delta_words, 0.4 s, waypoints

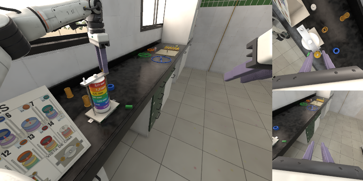R 281 137 266, 17 67 72, 97 0 -23, 30. L -168 220 521, 0 100 0, -60 0 80, 39. Base. Head 25 34. Camera 1364, 0 57 82, 100 0 0

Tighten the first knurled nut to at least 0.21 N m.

R right 0 L up 1 ccw 10 close 20 B500500500 E499500
